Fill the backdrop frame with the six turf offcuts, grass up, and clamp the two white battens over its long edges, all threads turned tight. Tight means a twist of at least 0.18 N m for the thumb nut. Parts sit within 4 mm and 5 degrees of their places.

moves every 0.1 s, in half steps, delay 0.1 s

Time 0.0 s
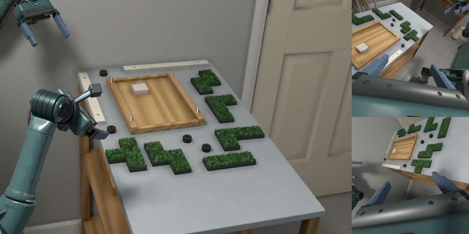C532 R459694557529560575570540441110e421722476 L417692659557562446434494425110e343719680

hold
R500496500 L500496500
R500486500e500486500 L500486500e500486500
R500472500e499472502 L500472500e500472500
R500458500e500458500 L500458500e500458500
R500450500e506450500 L500448500e503452503
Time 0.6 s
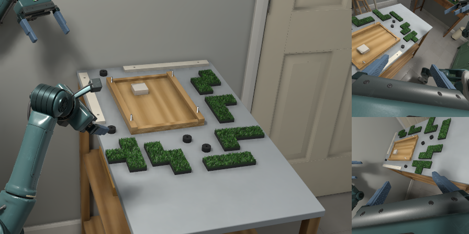C532 R459690557529560575570540441110e421719476 L417687659557562446434494425110e343716680

R500448500e506450500 L500448500e503452503
R500452500e503452500 L500452500e502454501
R500456500e500456500 L500458500e500458500
R500458500e500458500 L500458500e500458500
R500460500e500460500 L500460500e500460500
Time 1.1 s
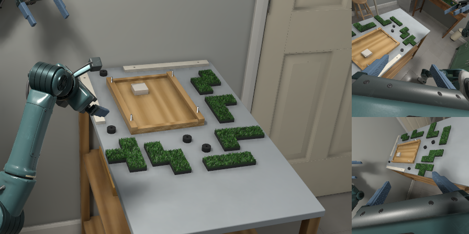C532 R459677557529560575570540441110e422707476 L417674659557562446434494425110e344704680

R500460500e500460500 L500460500e500460500
R500460500e497460500 L500462500e498460499
R500458500e497458500 L500460500e498458499
R500454500e500456500 L500454500e500454500
R500458500e499458502 L500458500e500458500
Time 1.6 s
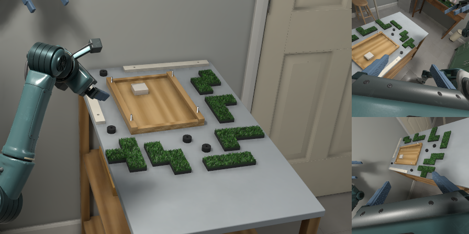C532 R459666557529560575570540441110e422696476 L417663659557562446434494425110e343693680

R500468500e492466501 L500468500e496464499
R500484500e489480501 L500482500e494478498
hold
hold
hold
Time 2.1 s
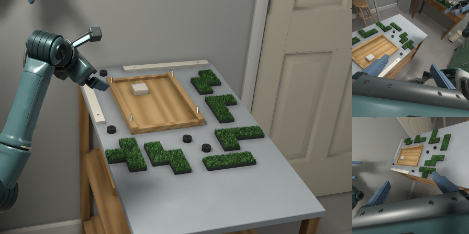C532 R459661557529560575570540441110e421689476 L417658659557562446434494425110e343685680

hold
hold
B501500498
B504500491
B508499480
B513499468
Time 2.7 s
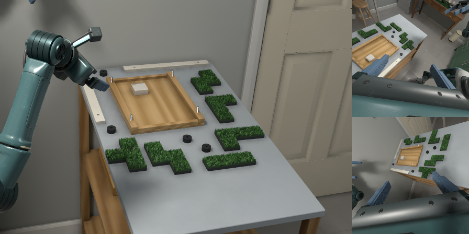C532 R459661556530560575570540440110e421689476 L419658659556562445433494426110e344685680

B517498458
B521498449
B525497440
B528497433
B530496428
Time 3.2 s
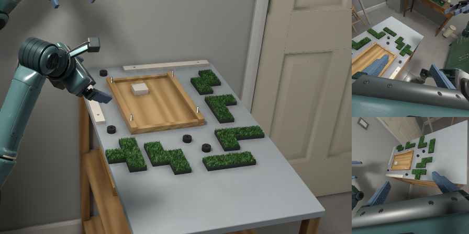C532 R464661542541560569559540430110e413689469 L440658650547562437422494437110e370685683

B531496424
B532495420
B533495417
B534495418
B534496418
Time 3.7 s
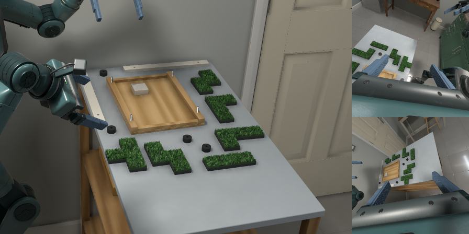C532 R467661516559560555537540416110e397689460 L474658627527562426408494462110e416685678

B532496422
B530496426
B527496432
B525497439
B522498447
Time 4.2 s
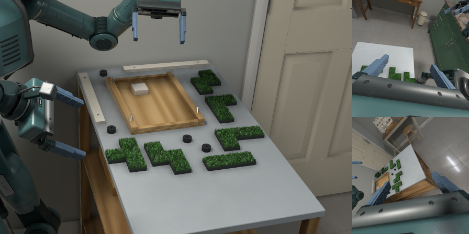C532 R462661491572560536513540409110e380689456 L500658595505562422401494489110e459685660

B518498456
B513498466
B509499476
B505500487
hold
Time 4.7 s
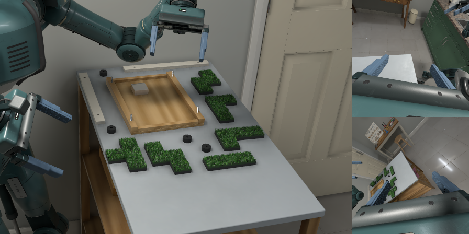C532 R457661478576560525499540408110e370689456 L510658574493562422400494504110e479685646

hold
hold
hold
hold
L502524507503496500461e492504522
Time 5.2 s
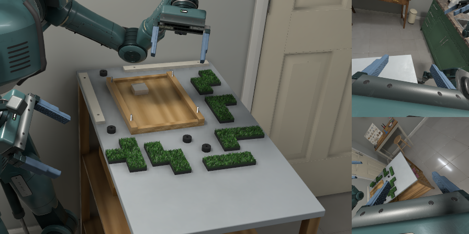C532 R457661477577560524498540408110e370689456 L510658574493562422400494504110e480685645

L502550513508492499500e481508550
L506588521515488497500e466512574
L510616529520484498500e455524569
L511634533523482498500
L511636533523482498500
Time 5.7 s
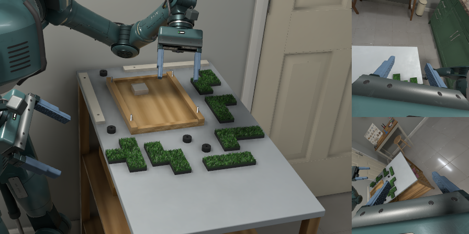C532 R457661477577560524498540408110e370689456 L512678579501571429400496494075e474688657

L511634533523482501500
L510634535523482501500
L510634535523482501500e456530518
L510632532523482501500e461530509
L510622529521484502500
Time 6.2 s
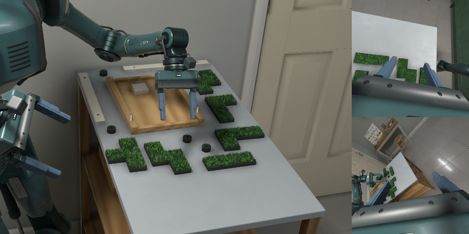C532 R457661477577560524498540408110e370689456 L516714588512584446403498477071e461697666

L509602526519486503500
L507572519512490502500
L504544511507494501500
L500520506
hold
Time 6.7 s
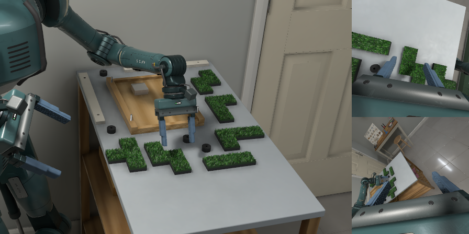C532 R457661477577560524498540408110e370689456 L517734593514590458405500467071e456701667

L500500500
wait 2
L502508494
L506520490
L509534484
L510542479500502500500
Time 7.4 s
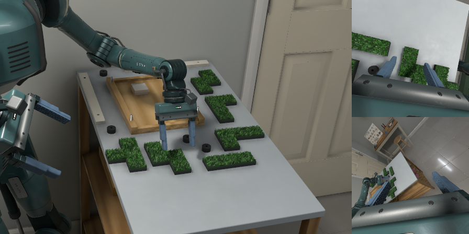C532 R457661477577560524498540408110e370689456 L518737591515590458405500468071e456702666

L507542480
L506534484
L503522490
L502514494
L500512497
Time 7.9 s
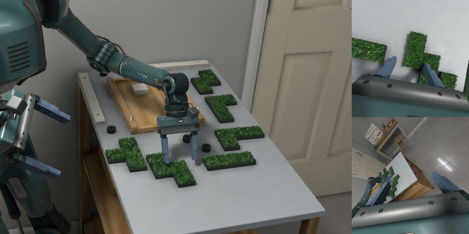C532 R456661477577560524498540408110e370689456 L520745587514590458405500468071e456704661

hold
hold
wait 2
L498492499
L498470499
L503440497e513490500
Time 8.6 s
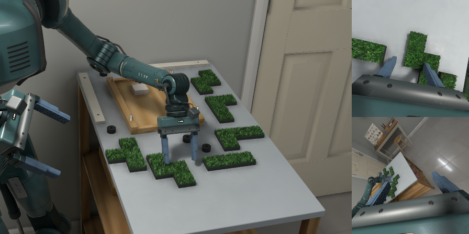C532 R456661477577560524498540408110e370689456 L520745587513590458405499469071e457704661

L502424494e519486496
L503442484
L504472474
L503500469
L503514469500498500500
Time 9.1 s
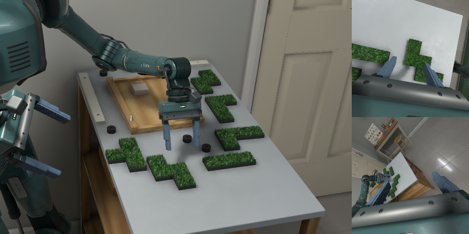C532 R457661477577560524498540408110e370689456 L520731584514590458405500468071e461702659

L502516476
L503512484
hold
L500502497
hold
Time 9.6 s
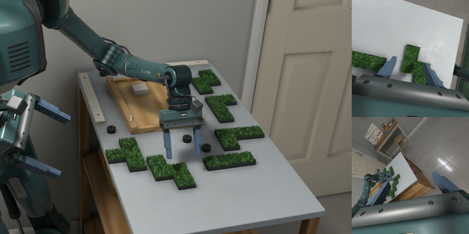C532 R457661477577560524498540408110e370689456 L521734578514590458405500468071e462703654

hold
hold
L502510494
L503522484
L505536473
L504544467500502500500
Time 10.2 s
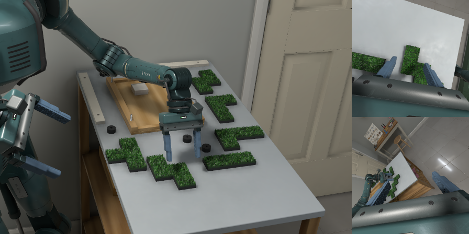C532 R457661477577560524498540408110e370689456 L521736577515590458405500467071e462703653

L505542473
L504534480
L503524487
L501514493
L501506498
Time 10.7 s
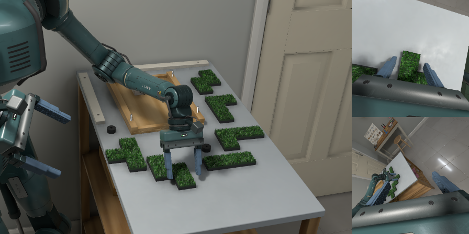C532 R457661477577560524498540408110e370689456 L522746570514590458405500468071e462705647

hold
hold
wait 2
L500500500500500500466
hold
hold
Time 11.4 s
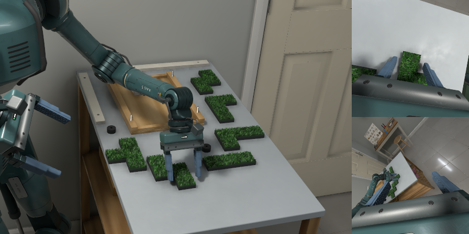C532 R457661477577560524498540408110e370689456 L523746570514590458405500468064e462705647

hold
hold
hold
L500490500
L500476500
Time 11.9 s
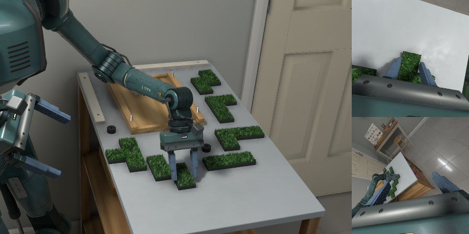C532 R457661477577560524498540408110e370689456 L523746570514590458405500468048e462705647

L500452503
L501430508e515488504
L501424524
L497440547
L495464580
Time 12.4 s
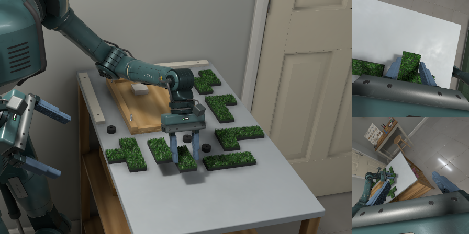C532 R457661477577560524498540408110e370689456 L522732573515590458405501468048e464703649

L493486607
L492500624
L491504628e451480586
L491504631e446476583
L492504630502498501500
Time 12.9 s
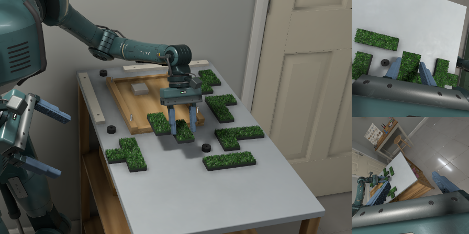C532 R457661477577560524498540408110e370689456 L520729603514589458405500468048e456698670

L492504630
L493504633
L493506633
L492506630e455456551
L491504628e458460540
